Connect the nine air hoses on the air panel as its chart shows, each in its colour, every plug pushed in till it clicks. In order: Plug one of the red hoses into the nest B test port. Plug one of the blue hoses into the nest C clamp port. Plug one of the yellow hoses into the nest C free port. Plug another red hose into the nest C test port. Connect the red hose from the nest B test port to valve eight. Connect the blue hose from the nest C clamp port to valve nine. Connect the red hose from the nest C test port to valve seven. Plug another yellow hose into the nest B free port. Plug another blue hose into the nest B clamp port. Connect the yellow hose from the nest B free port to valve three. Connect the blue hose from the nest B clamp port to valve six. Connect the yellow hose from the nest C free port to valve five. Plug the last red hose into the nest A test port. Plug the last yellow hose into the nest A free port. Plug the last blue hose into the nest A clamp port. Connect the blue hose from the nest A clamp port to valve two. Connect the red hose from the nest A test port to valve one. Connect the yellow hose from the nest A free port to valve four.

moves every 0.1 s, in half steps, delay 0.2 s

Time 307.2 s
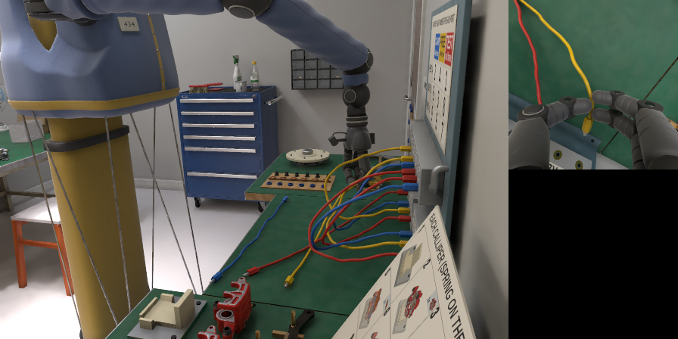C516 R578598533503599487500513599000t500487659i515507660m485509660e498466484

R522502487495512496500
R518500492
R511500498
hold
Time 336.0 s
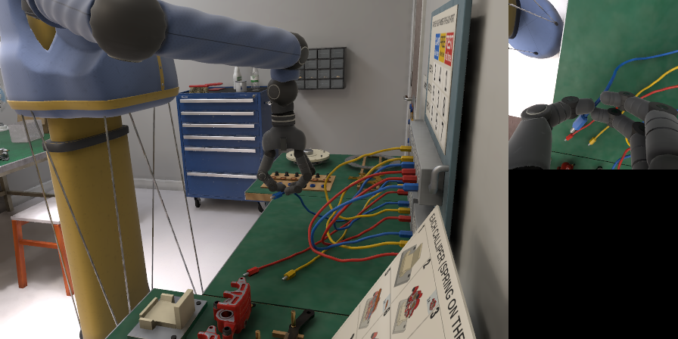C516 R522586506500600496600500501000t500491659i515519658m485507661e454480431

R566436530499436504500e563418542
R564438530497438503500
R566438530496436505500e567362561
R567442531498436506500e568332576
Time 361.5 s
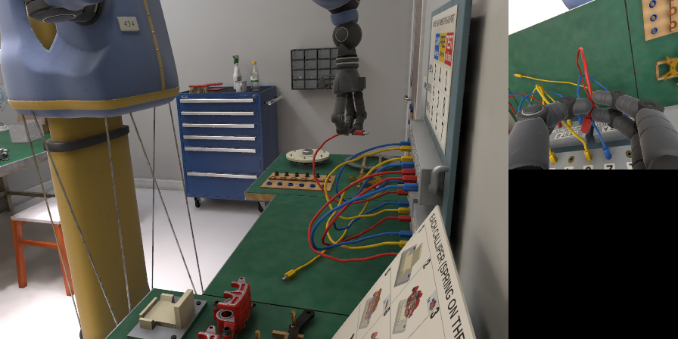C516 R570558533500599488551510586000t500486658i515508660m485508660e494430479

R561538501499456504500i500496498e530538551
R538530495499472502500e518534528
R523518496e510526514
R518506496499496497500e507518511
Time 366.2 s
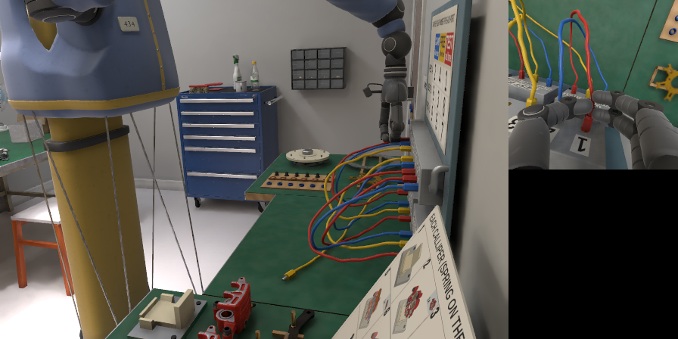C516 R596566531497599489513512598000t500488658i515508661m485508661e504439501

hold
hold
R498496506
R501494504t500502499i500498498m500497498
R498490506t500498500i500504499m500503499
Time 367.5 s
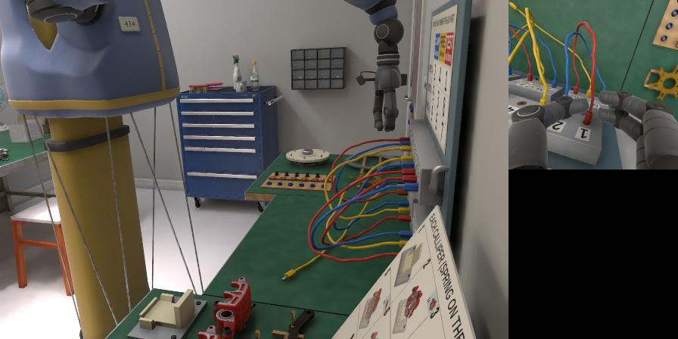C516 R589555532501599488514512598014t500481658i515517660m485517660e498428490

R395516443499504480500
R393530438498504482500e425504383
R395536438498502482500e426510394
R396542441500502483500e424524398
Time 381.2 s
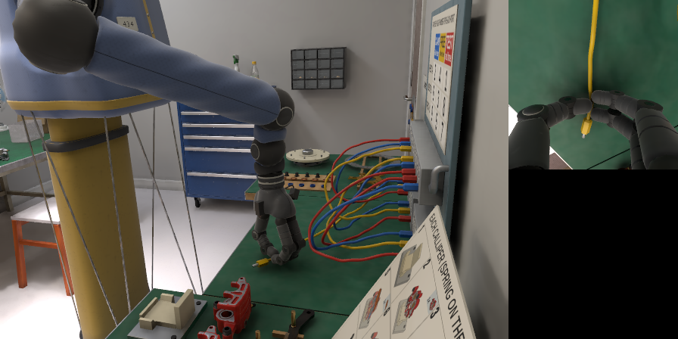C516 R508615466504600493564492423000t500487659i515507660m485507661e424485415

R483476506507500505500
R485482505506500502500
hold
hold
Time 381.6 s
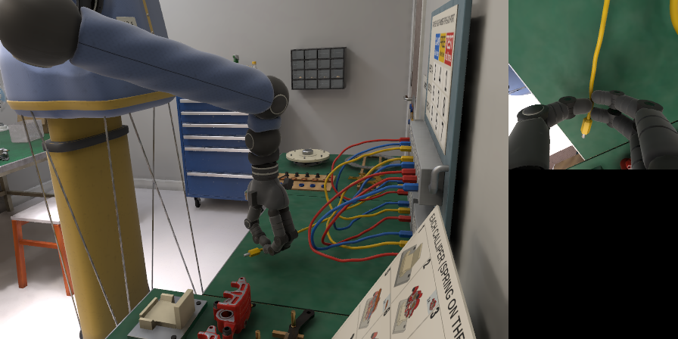C516 R504610468501600499564498423000t500487659i515507660m485507661e420483413

R497498501
Re503492499
hold
hold
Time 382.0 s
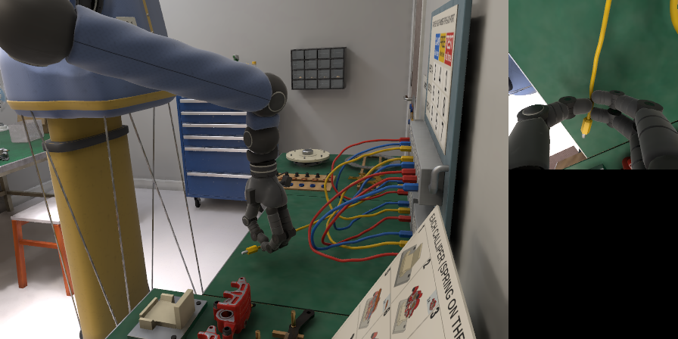C516 R504610468501600500564499423000t500487659i515507660m485507661e420483413

hold
R497486509499490502500
R496470522499478502500
R503448539500462500500
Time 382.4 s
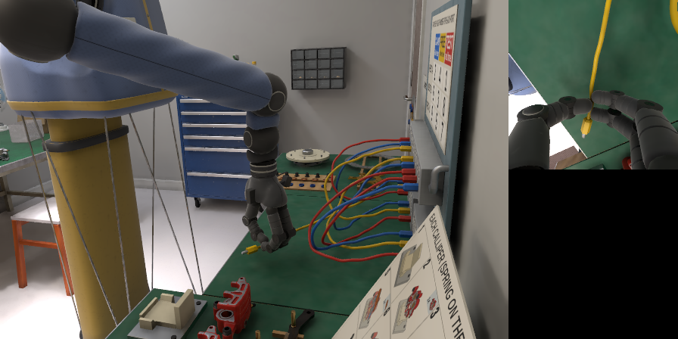C516 R504609468501600500565499424000t500487659i515507660m485507661e421482413

R511430553498448499500
R524422558498438499500
R534422557499434502500e553456517
R545426552499434502500e558454521
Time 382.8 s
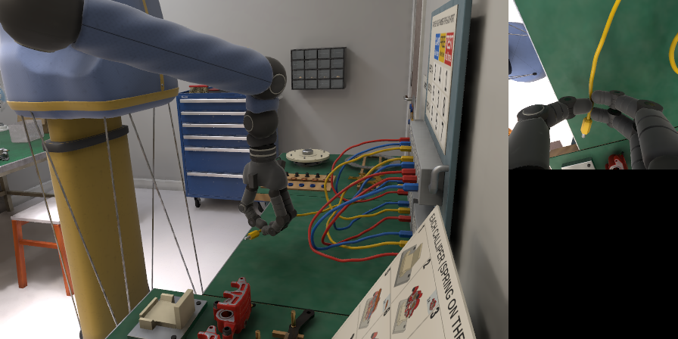C516 R505598477501600499585499447000t500487659i515507660m485507661e427475414

R554428550499436502500e561452524
R560432545499436502500
R565434543498434499500
R568440542498436499500e567444537
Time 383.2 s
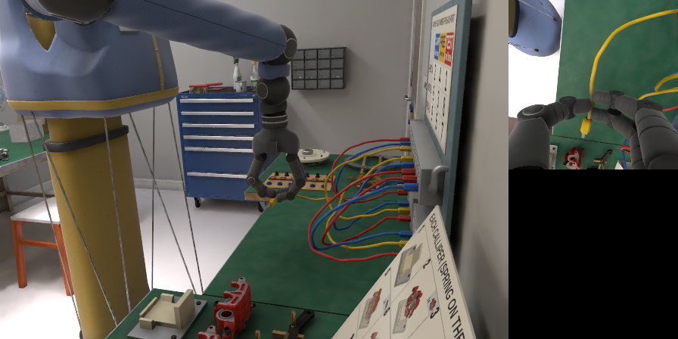C516 R515582487501600499600499493000t500487659i515507660m485507661e440465420

R570446541500438500500e574404548
R575446538499436502500e574394555
R583448535498436499500e569426557
R588454532498436499500e563458555
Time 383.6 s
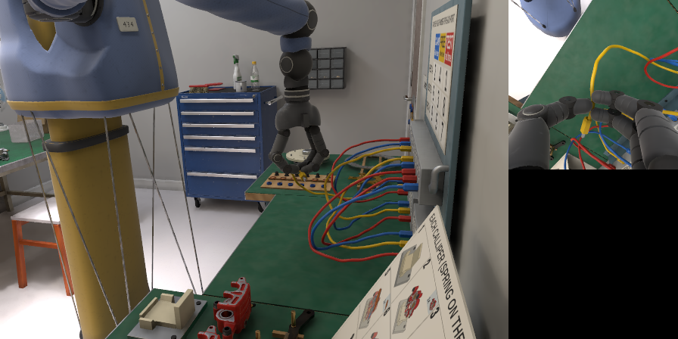C516 R530571495501600499592499540000t500487659i515507660m485507661e456447431

R590460527500434500500e560468556
R596472518500434500500e561476561
R598482510499436497500e558480562
R592500499499438497500e553490558
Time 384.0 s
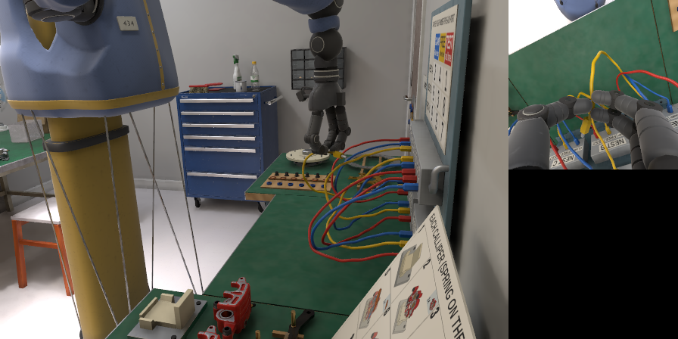C516 R549562501500600500562500579000t500487659i515506660m485507661e469438443

R585514488499442497500
R561520484498456499500
R536518488499470497500
R522510491
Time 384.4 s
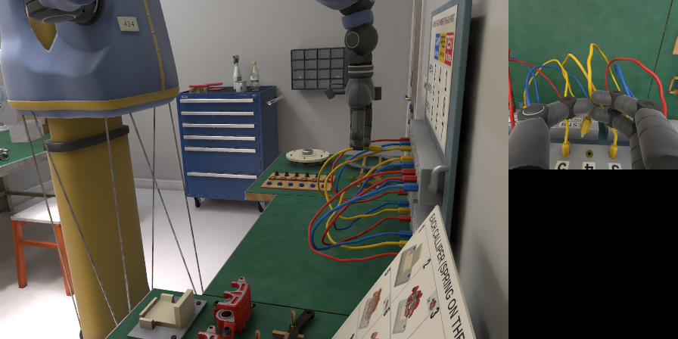C516 R569563500500600500522500597000t500487659i515506660m485507661e479437455

R518504496499496497500
R513500500
hold
R499498502
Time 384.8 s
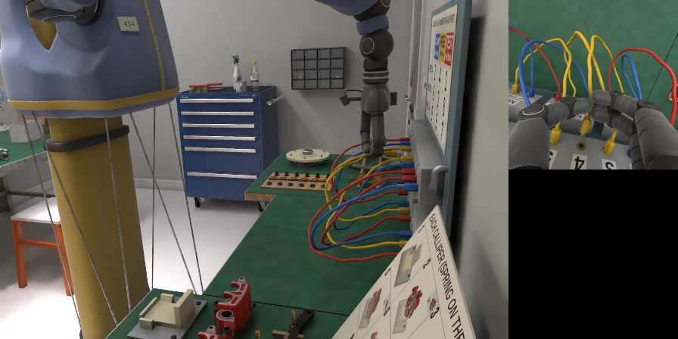C516 R574565498501600500513500599000t500487659i515506660m485507661e481438457

hold
hold
hold
hold
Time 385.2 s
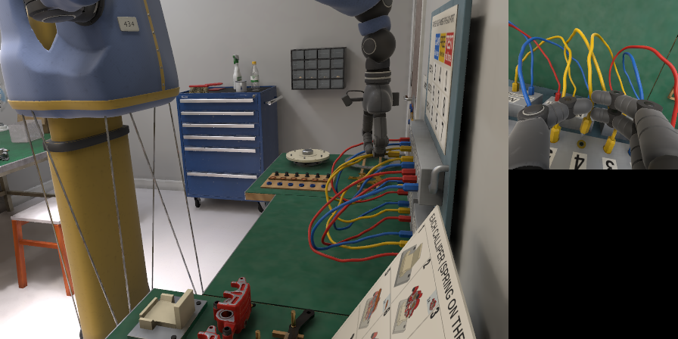C516 R575565498501600499513500599000t500487659i515506660m485507661e481438457

R506496500499494497500
R512494496498488495500
R512494496498490495500
R510496497
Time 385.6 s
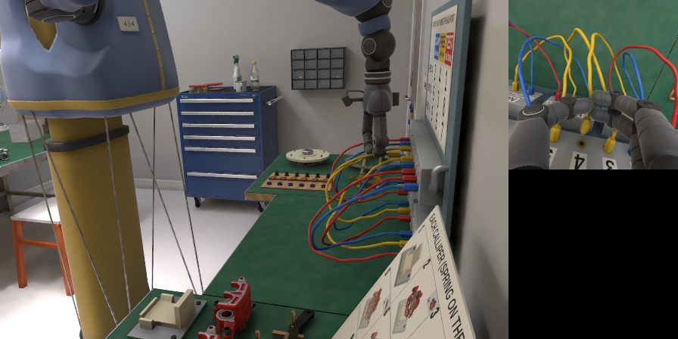C516 R576565498503600499510501600000t500487659i515506660m485507661e481438457

R507496498
R506498500
R506498502
R506498502
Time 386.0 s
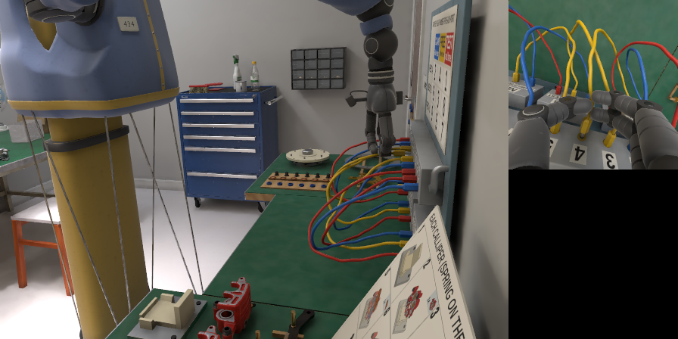C516 R578565497504600499507501600000t500487659i515506660m485507661e482438458

hold
hold
R499496502
hold
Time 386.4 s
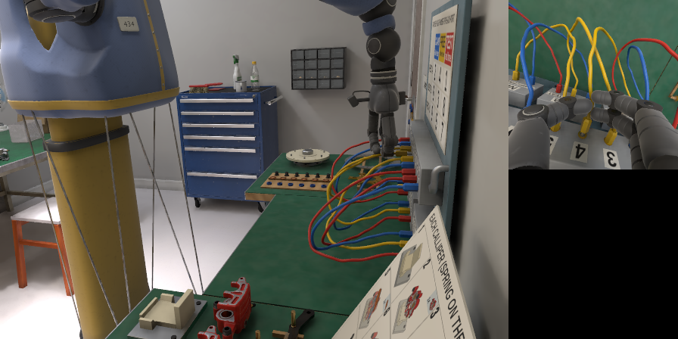C516 R579565496504600499507501600000t500487659i515506660m485507661e482438458

hold
R508498501
R517498500
R522500497
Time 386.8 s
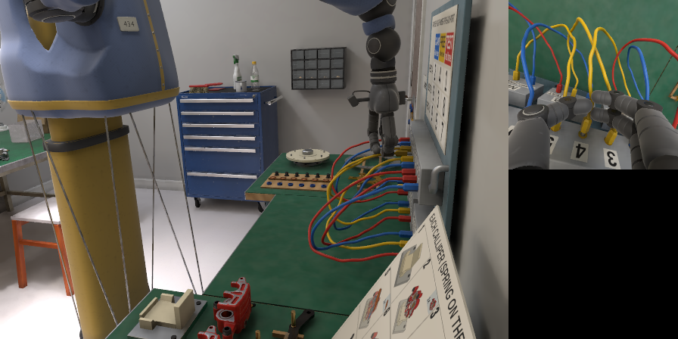C516 R579565496504600499507501600000t500487659i515506660m485507661e483438459

R525500496
R525502496
R527498495t500505497
R524496494i500495497
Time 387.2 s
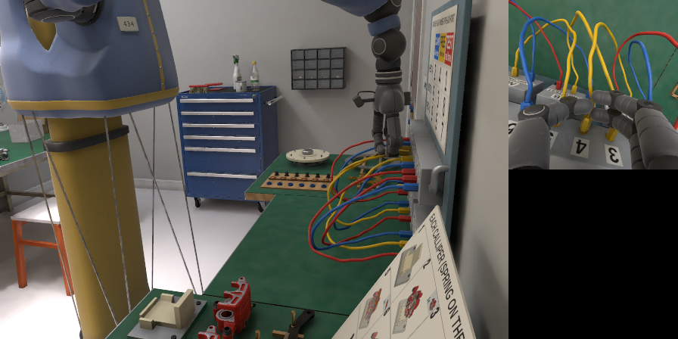C516 R583566496504600499507501600000t500488659i515506661m485506660e485440462

R517492494m500495498
hold
Ri500494496
Rm500494498
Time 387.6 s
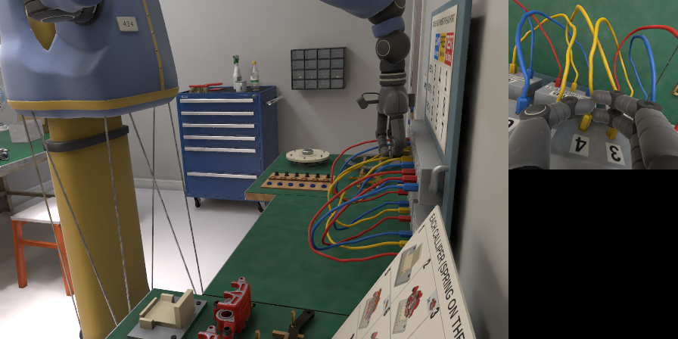C516 R584566496504600499507501600000t500490658i515507662m485507660e486441463

hold
R515492495
hold
hold
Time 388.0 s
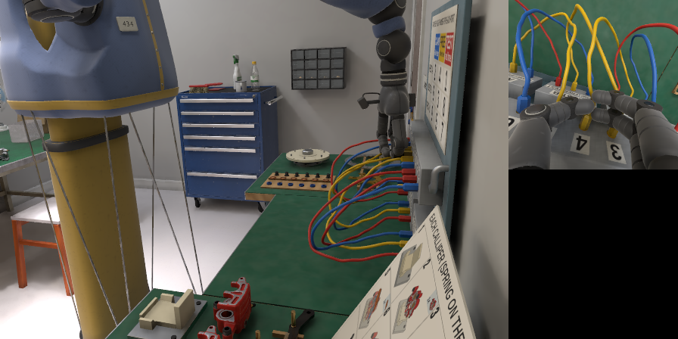C516 R585567496504600499507501600000t500490658i515507662m485507660e486441463

hold
R514494497
Re511498517
hold
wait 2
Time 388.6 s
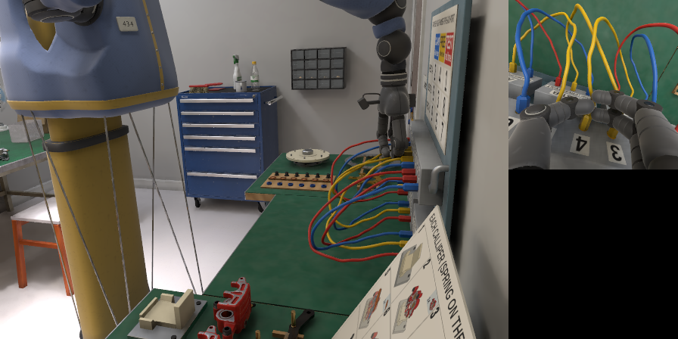C516 R585567495504600499506501600000t500490658i515507661m485507660e486440463

R509494499
R503494499
R499494502
R497492503
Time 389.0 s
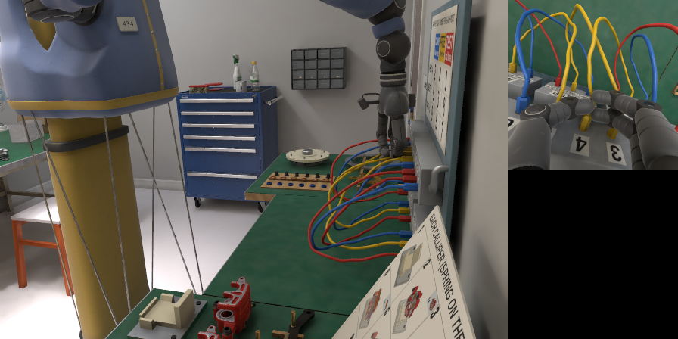C516 R585567495505600499507501600000t500490658i515507661m485507660e486440462

R494492504
R492494505
R492494505
R494496504
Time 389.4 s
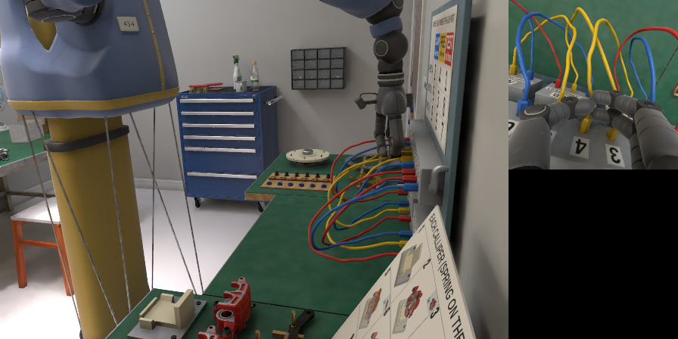C516 R583566496505600498507501600000t500490658i515506661m485507660e485440461

R494496504
hold
hold
hold
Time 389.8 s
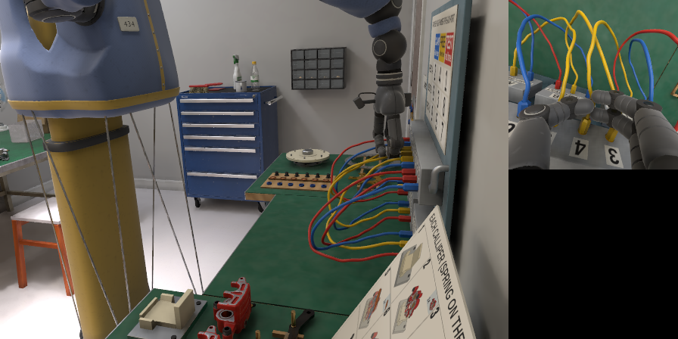C516 R583566496504600499507501600000t500489657i515506661m485506661e484439461

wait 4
R494498504
hold
R497498503
hold
hold
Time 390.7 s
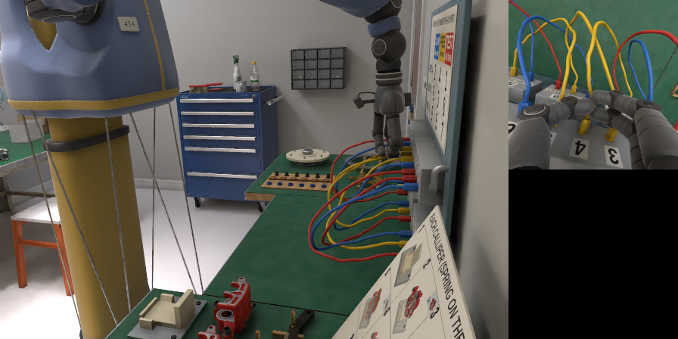C516 R582566496504600499507501600000t500489657i515506661m485506661e484439460

R499496504
R499494502t500495506i500505504m500504504
R499488504t500475516i500525511m500524511
R497482503t500457518i500540514m500544516
R494478504t500462512i500542512m500539511
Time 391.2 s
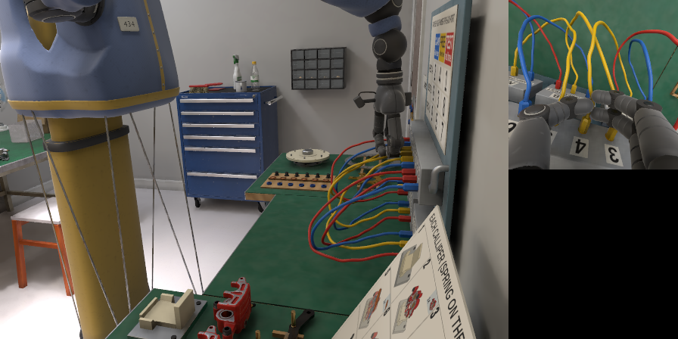C516 R583565496504600499507501600009t500482665i515513666m485513666e484439461

R488470504t500472504i500529506m500530506
R476454508t500479500i500516502m500524502
R457440512500504500500t500484497i500509500m500521501
R423436523499508497500t500487496i500504500m500518499e457460459
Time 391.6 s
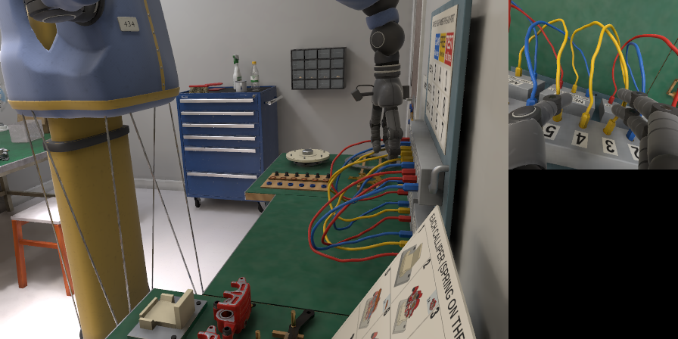C516 R580559497504600499507501600082t500448677i515555678m485549678e482435458

R394442529499512496500t500499499i500499500m500501499e440462442
R380450533499514496500t500505502m500494500e433472437
R378458532499514496500m500492500e434478442
R377464534499514497500t500504501e439480450
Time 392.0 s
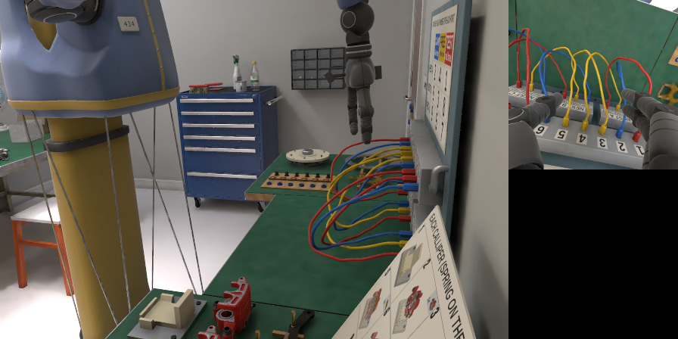C516 R560547501508600497515502599098t500438675i515557678m485561678e469426446

R380462533501514498500e440480455
R382464532501512498500t500501500e441482457
R391468530501512498500e449466471
R419474524501508498500e462450488
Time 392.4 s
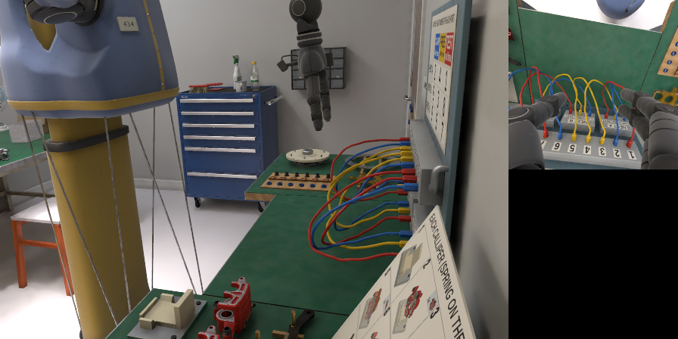C516 R534540507512599496525501597092t500442676i515557678m485557678e456421436

R450484516502506501500e477462498
R475492510e490488498
Re495502496
hold
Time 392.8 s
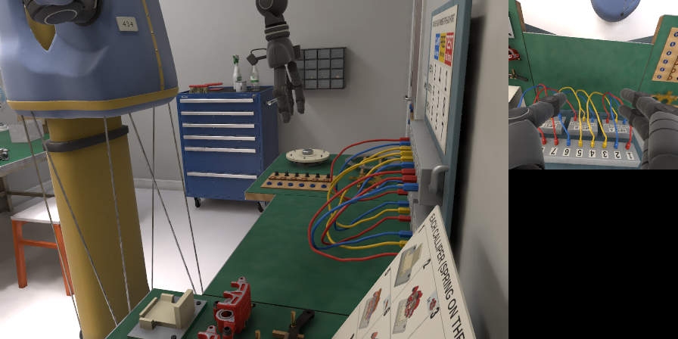C516 R522536510514599495530500595092t500442676i515557678m485557678e450413435

hold
hold
hold
hold
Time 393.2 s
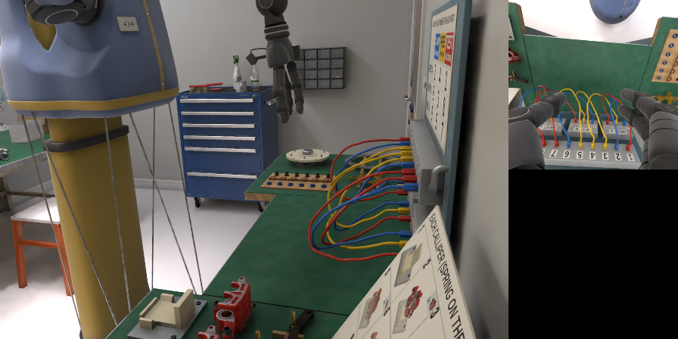C516 R522537510513599496530500595092t500442676i515557678m485557678e450413435

hold
hold
hold
hold
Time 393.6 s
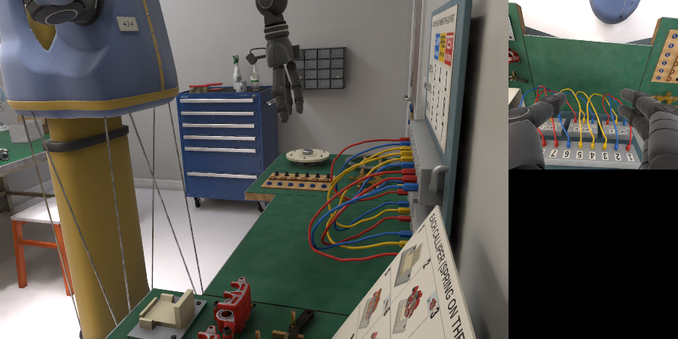C516 R522537510513599496530500595092t500442676i515557678m485557678e450413435

hold
hold
hold
hold
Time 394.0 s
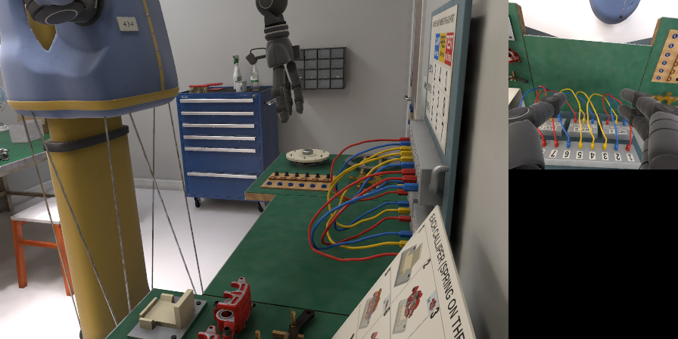C516 R522537510513599496530500595092t500442676i515557678m485557678e450413435

done
